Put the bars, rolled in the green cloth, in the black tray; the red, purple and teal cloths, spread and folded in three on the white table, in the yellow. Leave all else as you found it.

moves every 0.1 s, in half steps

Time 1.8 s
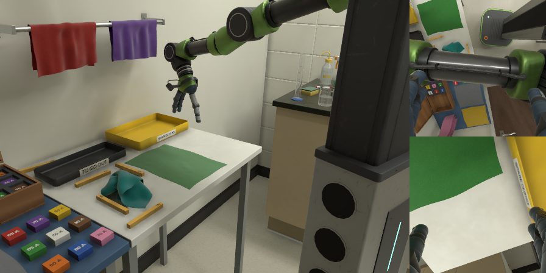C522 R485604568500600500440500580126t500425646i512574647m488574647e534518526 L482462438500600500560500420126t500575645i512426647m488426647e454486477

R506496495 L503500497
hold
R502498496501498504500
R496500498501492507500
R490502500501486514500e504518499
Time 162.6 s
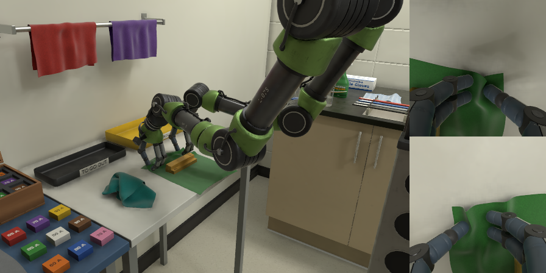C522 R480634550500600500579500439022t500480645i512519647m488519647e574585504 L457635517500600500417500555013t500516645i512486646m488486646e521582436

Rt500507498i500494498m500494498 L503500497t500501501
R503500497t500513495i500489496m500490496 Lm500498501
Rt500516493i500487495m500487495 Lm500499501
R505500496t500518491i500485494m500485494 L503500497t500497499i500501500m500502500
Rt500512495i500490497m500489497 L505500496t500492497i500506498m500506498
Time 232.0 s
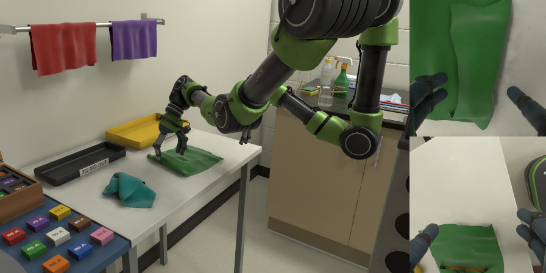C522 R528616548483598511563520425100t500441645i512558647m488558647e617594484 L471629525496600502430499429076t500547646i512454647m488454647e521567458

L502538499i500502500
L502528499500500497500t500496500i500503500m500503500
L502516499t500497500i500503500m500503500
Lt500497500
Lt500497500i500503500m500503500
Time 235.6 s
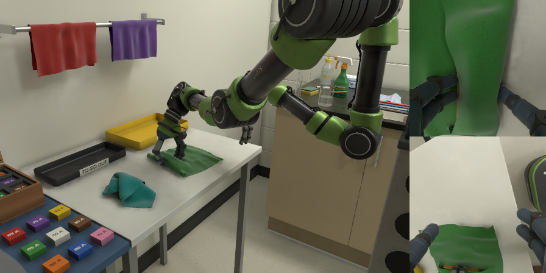C522 R528616548483598511563520425100t500441645i512558647m488558647e617594484 L470634527499600501422500438046t500531645i512467646m488468647e520565460

L492500512499536498500
L492500512500536500500
L492500512500536500500
L493500514500536500500
L491500515500538500500
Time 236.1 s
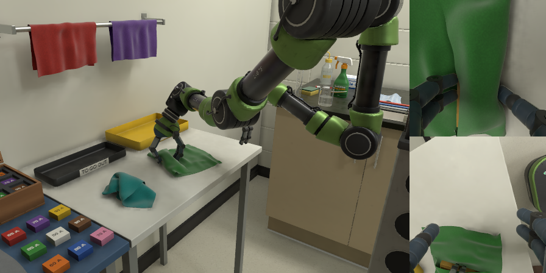C522 R528616548483598511563520425100t500441645i512558647m488558647e617594484 L469634530500600500408500461046t500531645i512467646m488468647e520565459

L493500516501540502500
L494500518501542502500
L497500518501542502500
L500500518500542500500
L500500518500542500500
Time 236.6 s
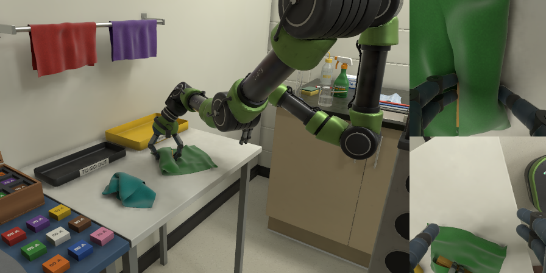C522 R528616548483598511563520425100t500441645i512558647m488558647e617594484 L467634535500600500400500491046t500531645i512467646m488468647e521566458

L500500518500542500500
L502500519501540502500
L504500517503540500500
L505500516503538500500
L505500516500538500500
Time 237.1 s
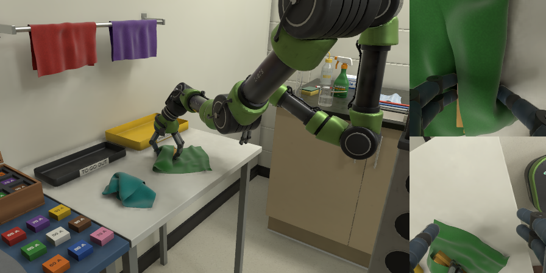C522 R528616548483598511563520425100t500441645i512558647m488558647e617594484 L468634539500600500402500522046t500531645i512467646m488468647e521567457

L508500516500538500500
L508500516500540500500
R502498499 L510500515503538500500
L509500514503536500500
L510500512500532500500
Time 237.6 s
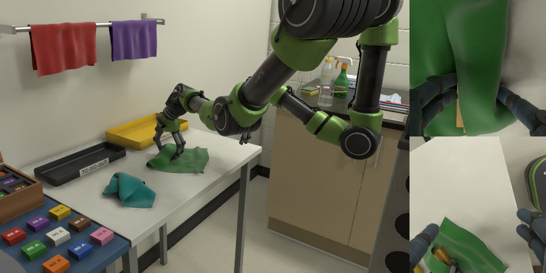C522 R528616548483598511563520425100t500441645i512558647m488558647e617594484 L469634543500600500413500549046t500531645i512467646m488468647e521568456

L508500509500526500500
L505500506500518500500
L504500502
hold
hold
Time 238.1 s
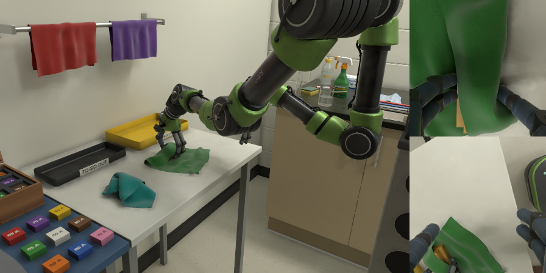C522 R528616548483598511563520425100t500441645i512558647m488558647e617594484 L470634544500600500419500559046t500531645i512467646m488468647e521568456

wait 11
R500500497t500499500i500501500m500501500
R493502495500498497500t500497500i500503500m500503500
R485506491498498494500t500496500i500504500m500504500
R473512486494498489500t500496500i500504500m500504500
R463518484490496485500t500496500i500504500m500504500
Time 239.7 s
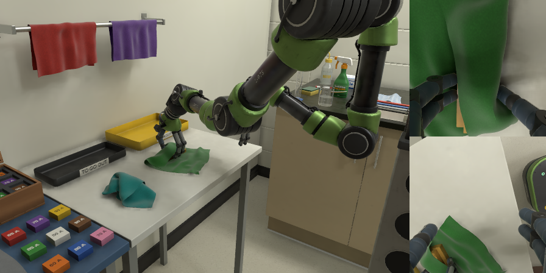C522 R526617547485598510564517425107t500437646i512561647m488561647e615595486 L470634544500600500419500559046t500531645i512467646m488468647e521568456

R455526480488496482500t500496500i500504500m500504500
R451530478486494480500t500496500i500504500m500504500
R451534478486496480500t500496500i500505500m500505500
R455534480488496482500t500496500m500504500
R466532484490496485500t500496500i500504500m500504500
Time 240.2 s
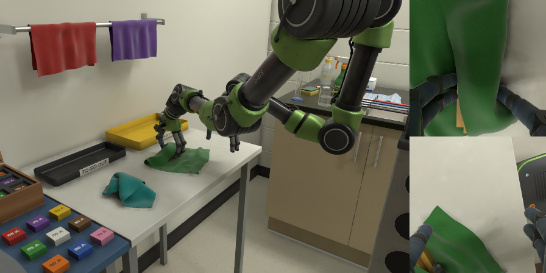C522 R516624543500600500568500427120t500431645i512568647m488568647e602594492 L470634544500600500419500559046t500531645i512467646m488468647e521568456

R477530488492498491500
R489530493495498494500
R496530495
R500530497499500498500
R500528497
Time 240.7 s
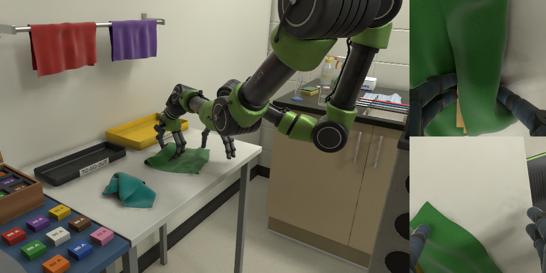C522 R513631542505600496569494428125t500428645i512571647m488571647e598594494 L470634544500600500419500559046t500531645i512467646m488468647e521568456

R502520499
R500512500500500500500
R502506499
R500502497
R502502490
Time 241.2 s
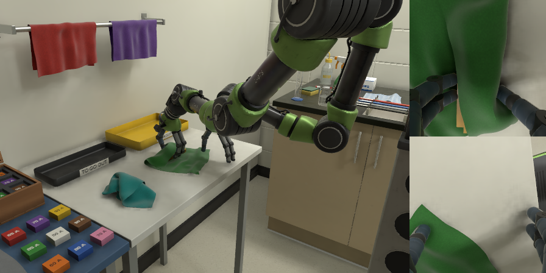C522 R513634542505600496568494427125t500428645i512571647m488571647e599594494 L470634544500600500419500559046t500531645i512467646m488468647e521568456

R502500483499502498500
R503500475
R505500468499504498500
R505500465500504500500
R504500463500504500500
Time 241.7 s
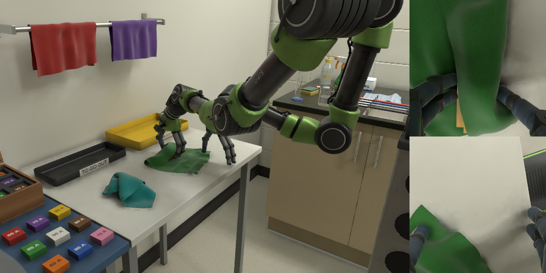C522 R514634537505600496567494426126t500427645i512571647m488571647e601594492 L470634544500600500419500559046t500531645i512467646m488468647e521568456

R502500467500504500500t500502501
R499500467499504498500
R499500467
R498500466499504498500t500502501
R498500466
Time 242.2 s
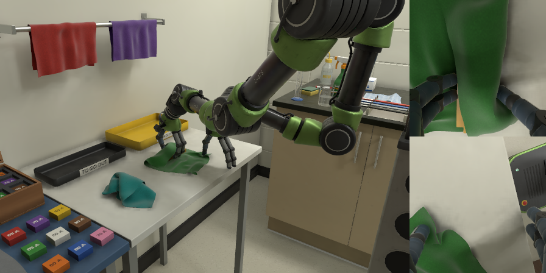C522 R514634530505600496565494424126t500427645i512571647m488571647e602594491 L470634544500600500419500559046t500531645i512467646m488468647e521568456

R497500468500504500500t500503501
R497502474
R498502481
R498500488
R501500494499500498500
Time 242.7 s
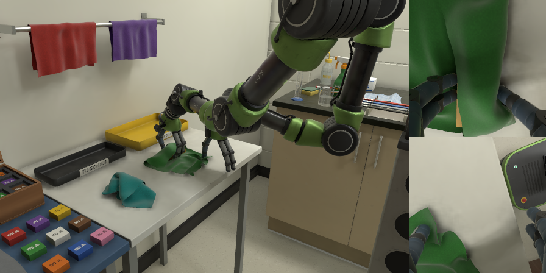C522 R513634525505600497563494423125t500428645i512571647m488571647e603594490 L470634544500600500419500559046t500531645i512467646m488468647e521568456

hold
hold
R501500502t500503501 L500500497500498500500
R502500509 L499500496500494500500
R504500517499498498500 L498500494500488500500
R505502525 L498500494500482500500
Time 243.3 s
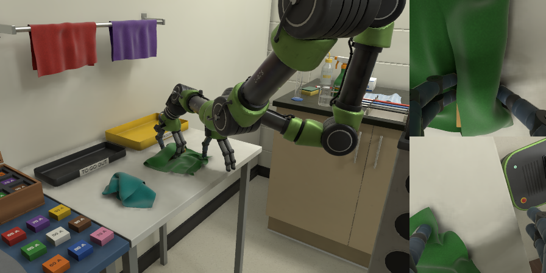C522 R513634526505600496564494423124t500430646i512571647m488571647e603594490 L470634544500600500418500557046t500531645i512467646m488468647e521568456

R506502529500496500500t500501500 L499500493500478500500
R505502532500496500500 L498498491500476500500
R505502532499496498500t500499500 L496498493500476500500
R504500530499496498500 L496498493501476502500
R501500530t500499500 L496500493501476502500
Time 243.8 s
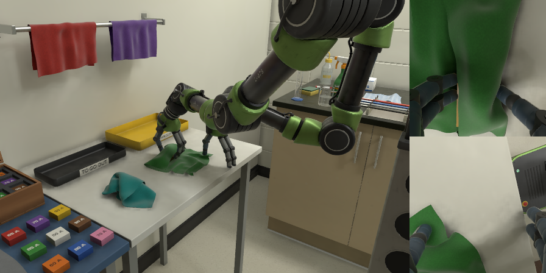C522 R514634533505600496566494425124t500430646i512571647m488571647e602594491 L469634543500600500409500542046t500531645i512467646m488468647e521567457

R501502530500496500500t500499500 L498500491500474500500
R500502531 L500500490500474500500
R498502530499496498500 L500500490500474500500
R499500527 L501500492500476500500
R499500524499498498500 L499498493498478501500
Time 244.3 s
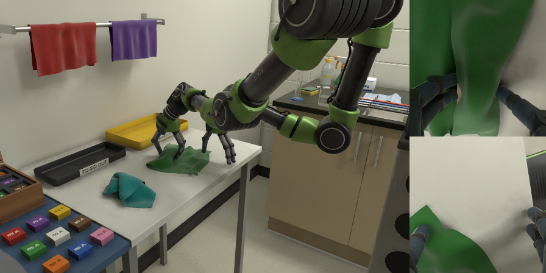C522 R514634539505600496568494427125t500428646i512571647m488571647e600594493 L469634541500600501403500523046t500531645i512467646m488468647e521566459

R500502518 L499498493498484501500
R499502514500498500500 L501498494500488500500
hold
L500500497
hold
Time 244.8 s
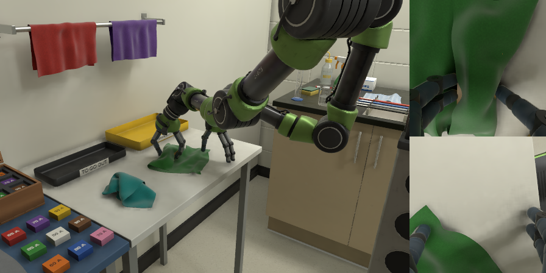C522 R513634542505600496569494428125t500428646i512571647m488571647e599594494 L469634541500600500401500515046t500531645i512467646m488468647e521565460

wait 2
Lt500494499i500506499m500505499
Lt500498500i500503500m500503500
Lt500503500i500499500m500499500
Rt500500499 Lt500504500i500498500m500498500
Lt500504500
hold
Lt500504500i500497500m500497500
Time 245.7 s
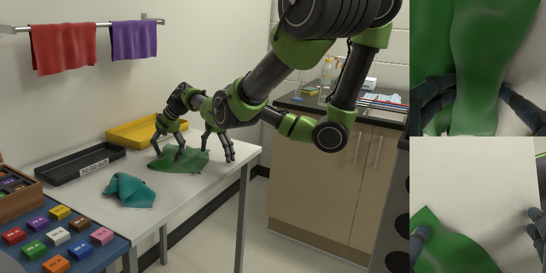C522 R513634542505600496569494428125t500428645i512571647m488571647e599594494 L468634541500600500401500515054t500536645i512465647m488466647e521565460

L502496499t500503500m500497500
Rt500500501
hold
Lt500503500i500497500m500496500
L500498497i500497500
Lm500497500
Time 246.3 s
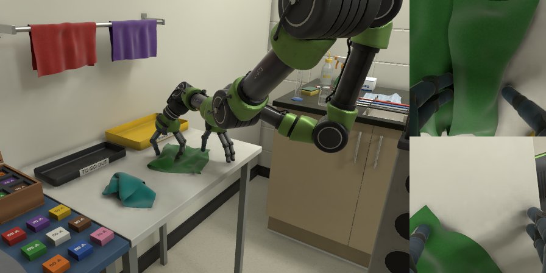C522 R513634542505600496569494428125t500428646i512571647m488571647e599594494 L469634541500600500401500515062t500540645i512461647m488461647e521565460

hold
Lt500503500i500496500m500497500
L500496497
Li500497500
hold
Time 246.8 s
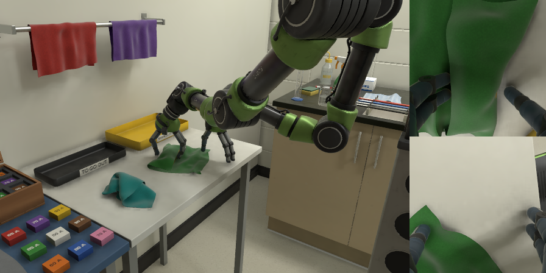C522 R513634542505600497569494428125t500428646i512571647m488571647e599594494 L468634541500600500401500515068t500543645i512458647m488458647e521565460

L502492499t500503500i500497500m500497500
L503480497500502500500
L503464497500504500500t500505500i500495500m500495500
L505450496500506500500
L505448493500510500500t500505500i500495500m500495500
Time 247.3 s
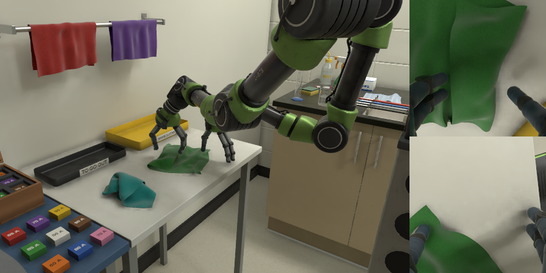C522 R513634542505600497569494428125t500428646i512571647m488571647e599594494 L469627541500600500402500518077t500548645i512453647m488454647e521566458

L508456491500512500500i500497500
L516472482500512500500t500504500i500496500m500496500
Rt500501500 L529486469498514501500m500497500
L548498448500516503500t500504500i500496500m500496500
L562500431503518503500
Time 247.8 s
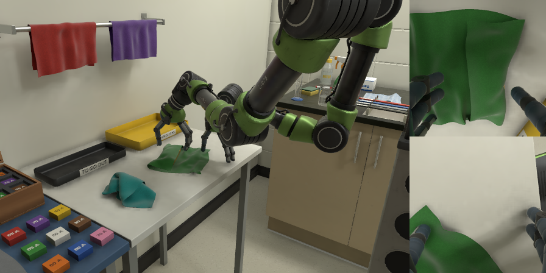C522 R513634542505600496569494428125t500429645i512571647m488571647e599594494 L475623535499600500404499528087t500553645i512448647m488448647e525573452

L574502414503520503500t500504500i500496500m500496500
L581502406503520503500
L582502407501520504500t500504500i500496500m500496500
L580502414501518504500
L571504429500516503500t500504500i500496500m500496500
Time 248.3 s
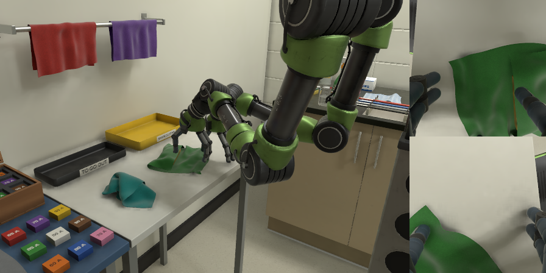C522 R513634542505600496569494428125t500428645i512571647m488571647e599594494 L492623516496600503409495542097t500558645i512444647m488444647e537588429

L561508445501512502500
L551516461500510500500t500503500i500496500m500496500
L547524469500508500500
L542530476498508501500t500503500i500496500m500496500
Rt500501501 L539534478500508503500
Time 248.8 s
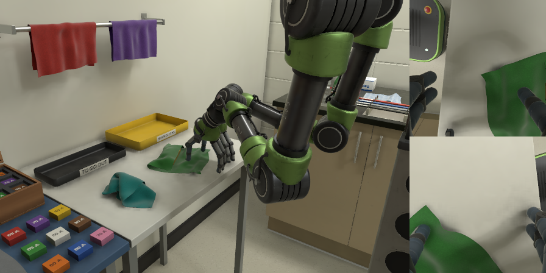C522 R513634542505600496569494428125t500428645i512571647m488571647e599594494 L502628508495600503413494548106t500562645i512439647m488439647e543592417

R502500499 L533532483501506502500t500504500i500497500m500497500
L525526487
L516518492500502500500
L507508496500502500500
hold
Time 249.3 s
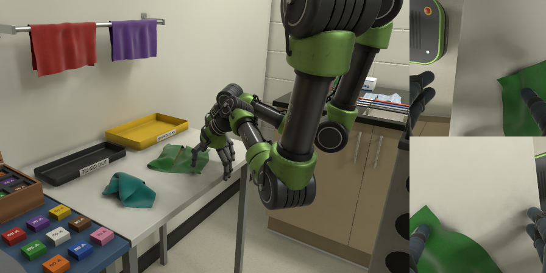C522 R513634542505600497569494428125t500428646i512571647m488571647e599594494 L507633506494600504414493551111t500565645i512437647m488437647e545593412

hold
Rt500501500
hold
L500502497t500499500
L502504499
L500510500t500497501i500501500m500501500
L500514500501500502500t500493502i500504501m500504501
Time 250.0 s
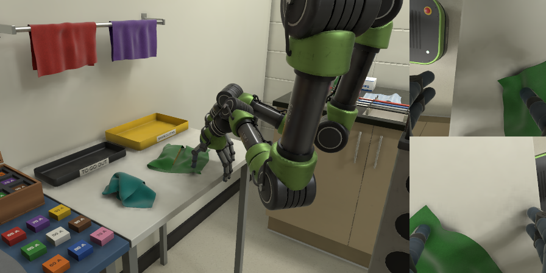C522 R513634542505600497569494428125t500428645i512571647m488571647e599594494 L507634506494600504414493551109t500564646i512437647m488437647e545593412

L499516498t500498500i500501500m500501500
L499516498503500503500t500494501i500504501m500504501
R505500496 L499512498503500503500t500502499i500499499m500499499
R509500495 L502508499503500503500t500494501i500505501m500505501
R516500492 L502506496503500503500t500500499i500501499m500501499
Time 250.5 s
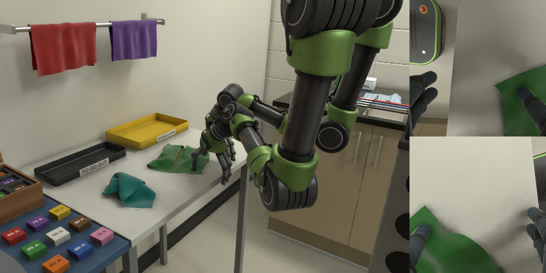C522 R514634542505600496569494428125t500428645i512571647m488571647e599594494 L506636506492599506414490550102t500560646i512441647m488441647e545594411

R521502488500500500500 L503506495503500503500t500495500i500503500m500503500
R529502484501500502500t500503501i500499501m500498501 L502506493503500503500t500485501i500509501m500509501
R532502482t500507502i500496501m500495501 L502504490503500503500t500498500i500501500m500501500
R533502481503500503500t500508503i500495502m500494502 L502504490504500505500t500490500i500507500m500507500
R533502481t500508502i500495501m500495501 L504506489502500506500t500482500i500513500m500513500
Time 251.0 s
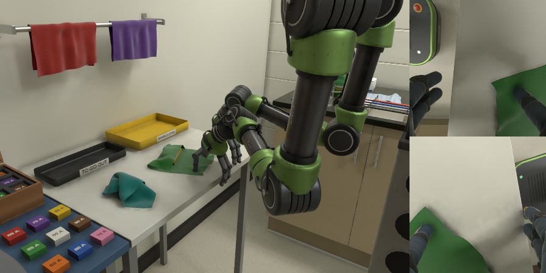C522 R520634539503600498569496428117t500432647i512567648m488566648e605594491 L506637505488599509415485550088t500553646i512447647m488447647e546594408

R530504480503500503500 L502504490t500481500i500514500m500514500
R526506484t500505501i500497500m500498500 L502504490503500503500t500504500i500498499m500498499
R521506485501500504500 L502506490503500503500t500510499i500494499m500493499
R518506488501500504500t500504501i500498500m500498500 L502508490t500513499
R515506487502500506500i500499500 L502504493503500503500t500506499i500498499m500498499
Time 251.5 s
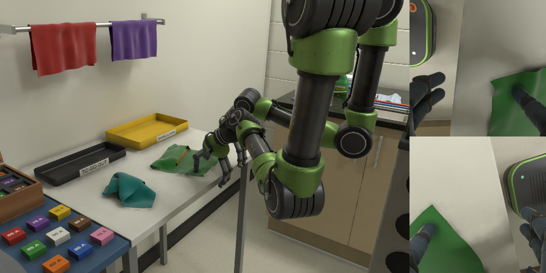C522 R525635536500600500569501428111t500435647i512563649m488563648e613595487 L506637503485598511415481550087t500554645i512450647m488449647e547594405

R514506489504500505500t500505501i500499500m500498500 L502502493
R514508489505500506500t500504500m500499500 L502500490503500503500t500497500i500502500m500502500
R512508490505500506500t500505500i500499500m500499500 L502500490503500503500t500488500i500508500m500507500
R511508488505500509500t500503500 L502500490503500503500t500494500i500503500m500503500
R510508490505500509500t500505501i500498500m500498500 L502500493503500503500t500495500i500504500m500504500
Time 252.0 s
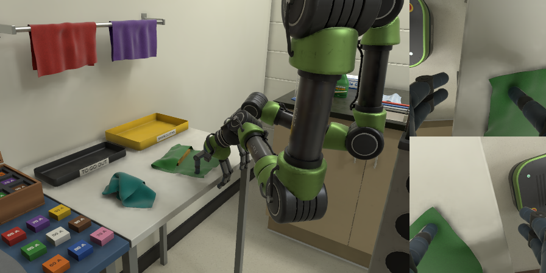C522 R527636534494600505569508428107t500438647i512562649m488561648e620594484 L506638502482598513416478549077t500548645i512455646m488454646e547594402

R510508490505500509500 L502502493503500503500t500490500i500508500m500509500
R510508490505500509500t500505501i500498500m500498500 L502502493501500504500t500498500i500500501m500501500
R510508490506500511500t500504500 L502502490501500504500t500497500i500502500m500502500
R510508490506500511500t500505501i500499500m500499500 L504502489503500503500t500501501i500498500m500498500
R508506491508502509500t500503500i500499499 L502502490503500503500t500498501i500501500m500501500
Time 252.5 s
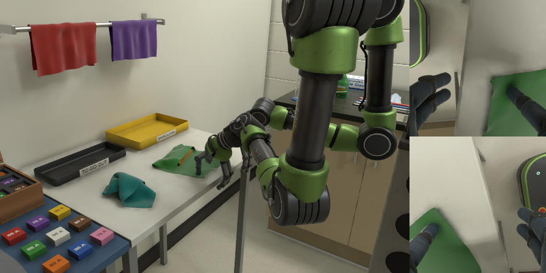C522 R528637532486599510568517429102t500440647i512560649m488559648e627593481 L507638500479597514417475549071t500546645i512457647m488457646e548595399

R508506491506502508500t500504501i500498500m500498500 L502502490503500503500
R508504491508500509500t500503500i500499499 L502502490504500505500i500502500m500502500
R508504491506500511500t500505500i500498500m500498500 L502502490504500505500t500490499i500507499m500507500
R508504491507500512500t500498498i500502498m500502498 L504502489505500506500t500495500i500504500m500504500
R508502491507500512500t500506499i500494499m500494499 L507502489505500509500t500499500i500501500m500501500
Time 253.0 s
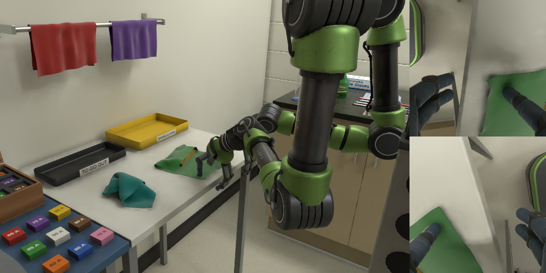C522 R530638531479597515566526429099t500442646i512558647m488558647e633592479 L507638499475595517418470548061t500541645i512462646m488462647e549595396

R508502491509498511500t500509499i500492499m500492499 L507502489505500509500t500492499i500507499m500507499
R508502491510498512500t500511500i500490500m500490500 L507502489508500509500t500497500i500502500m500502500
R508502491510498512500t500511500i500489500m500489500 L505502488508500509500t500495500i500503500m500503500
R508502491510498515500t500510500i500489500m500489500 L505502488509500511500t500495500i500503500m500503500
R508502491510498512500t500510500i500489500m500489500 L505502488507500512500t500497500i500502500m500502500
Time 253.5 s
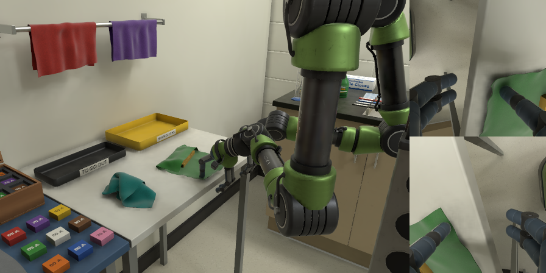C522 R531639529469593521564537432068t500457646i512543647m488543647e640589478 L508638497468592522420461547053t500536645i512466646m488466646e549594391

R508502491510498512500t500503500i500498500m500499500 L505500488506500511500t500494499i500505500m500505500
R506502492509498511500t500507499i500496499m500496499 L505502491505500509500t500487497i500510498m500510498
R506500492506498511500t500505500i500495500m500495500 L504500492506500508500t500497500i500502500m500502500
R505500493505498506500t500505500i500495500m500495500 L505502493505500506500t500491499i500507499m500507499
R503500495504498505500t500505500i500495500m500495500 L503502495504500505500t500502501i500498501m500498501
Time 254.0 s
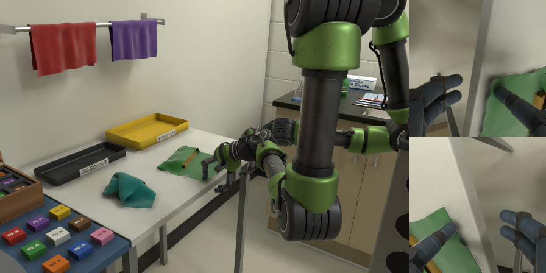C522 R532639528462589526562545436054t500465646i512536647m488536647e646587477 L509639495462589526423454545038t500528644i512473646m488473646e549594387

Ri500495500m500495500 Lt500495500i500504500m500504500
Ri500498500m500498500 L500502497t500502501i500497501m500498501
Rt500506499i500496499m500495499 Lt500502501i500498501m500498501
Rt500502500i500499500m500499500
Rt500505499i500496499m500496499 Lt500502501
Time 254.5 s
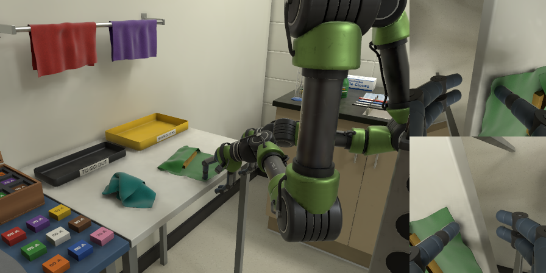C522 R532639528461588527562546436045t500468645i512531646m488530646e646587477 L509639495461588527424453544042t500531646i512471647m488471647e549594386

R502502499500500500500t500499500i500499500m500500501
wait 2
Lt500499500
R499496498t500499501i500502501m500501500
R500490497 Lt500498500
R500486497497500497500t500497500i500504500m500503499
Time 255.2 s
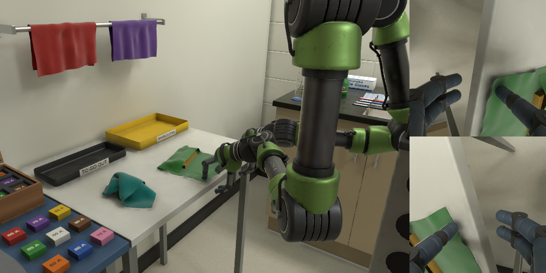C522 R532638528461588526562546436048t500466646i512532647m488532647e647587477 L509639495461588527424453545043t500532646i512471647m488471647e549594386

R499484496t500498500
R494488499496500493500t500496500i500505500m500505500
R490492500495500491500t500497500m500504500 Lt500498500
R485496504493500488500t500495500i500505500m500506500 Lt500498499
R481496505490500488500 Lt500497499
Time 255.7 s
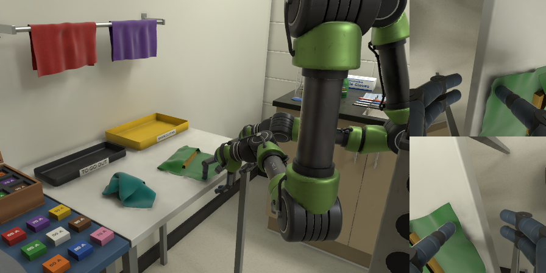C522 R531636528466591524564541435058t500462646i512537647m488537647e643588478 L509639495461588527424453544042t500531646i512471647m488471647e549594386

R479496506490500488500t500494500i500506500m500506500
R479496506491500486500i500504500m500504500
R485498504494500489500t500496500i500504500m500504500 L502500499
R491500502
R496504501497500497500i500502500
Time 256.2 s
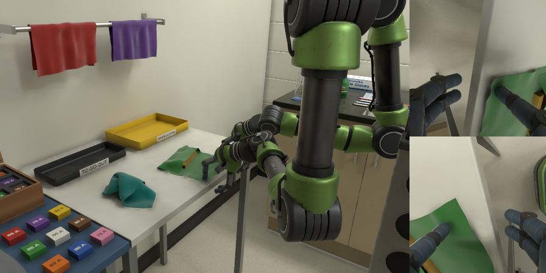C522 R527636529474595518567531433070t500456646i512543647m488543647e635591480 L509639495461588527424453544042t500530645i512471647m488471647e549594386

R497510500
R499512498
R500512500
R500508500
Lt500498500
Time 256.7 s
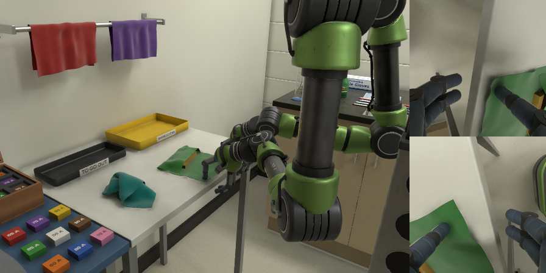C522 R527638529475595518567530432071t500455646i512544647m488543647e635591480 L509639495461588527424453545041t500530645i512471647m488471647e549594386

R502504499
hold
hold
R502504499500500500500
R503504497501500502500t500504500i500497500m500497500 Lt500498500
R505504496503500503500t500503500
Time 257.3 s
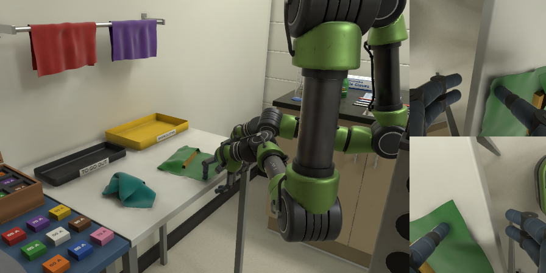C522 R527638529473595518567532433070t500455646i512543647m488543647e635591480 L509639495461588527424453545041t500530645i512471647m488471647e549594386

R509504495504500505500i500498500m500498500 L502502499501500502500
R511504494505500506500t500507500i500496500m500496500
R512502493505500509500t500505500i500495500m500495500 Lt500497500i500501500m500501500
R512502493505500509500t500505500i500495500m500495500
R513504494505500509500t500505500i500495500m500495500 Lt500498500
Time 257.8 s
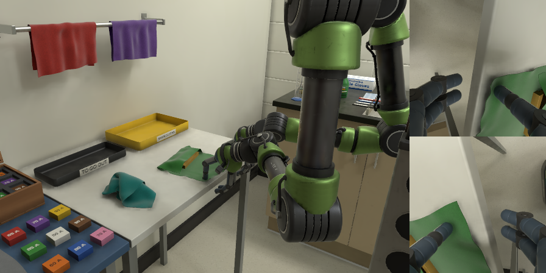C522 R529639528468592522565538434061t500459646i512537647m488537647e640590479 L509639495461588527424452544040t500529646i512472647m488472647e549594386

R512502495508500509500t500505500i500495500m500495500 L502502499501500502500
R511502494508500509500t500505500i500495500m500495500 Li500501500
R511502494508500509500t500505500i500495500m500495500 L502502496503500503500t500495499i500503499m500503499
R509502495507500512500t500505500i500495500m500495500 L502502496504500505500t500491498i500507499m500507499
R510500497509500511500t500505500i500495500m500495500 L503502495506500508500t500497499i500503499m500503499
